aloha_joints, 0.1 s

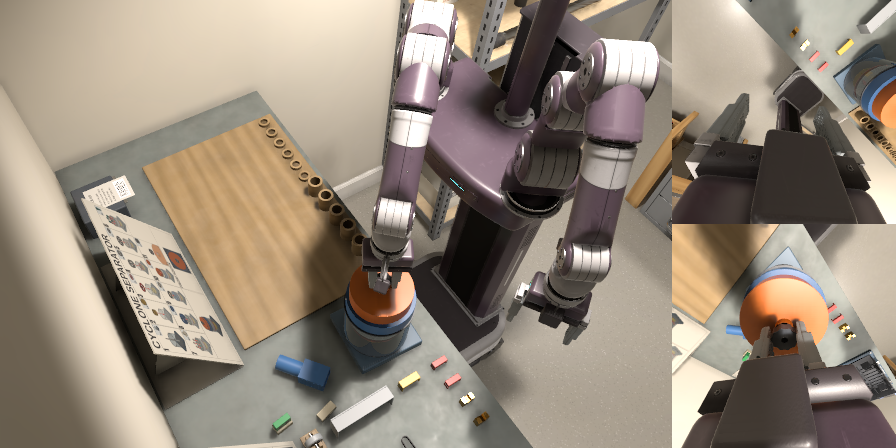R joints -46 38 24 69 0 50 168, 397 155 249, 0 0 -100, -84 54 0, 35. L joints 52 3 17 125 0 34 -20, 233 410 321, 0 1 -100, 53 -85 0, 94. Torso joints 849. Base. Camera 805 601 1313, -31 -47 -82, -85 53 1
[0.908, 0.053, 0.303, 2.178, -0.001, 0.599, -0.349, 1.00, -0.797, 0.658, 0.424, 1.196, -0.002, 0.867, 2.940, 0.37, 0.849, 0.000, 0.000, 0.000]

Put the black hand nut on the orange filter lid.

[0.909, 0.056, 0.303, 2.175, -0.001, 0.600, -0.350, 1.00, -0.799, 0.661, 0.423, 1.192, 0.002, 0.861, 2.942, 0.00, 0.848, 0.000, 0.000, 0.000]
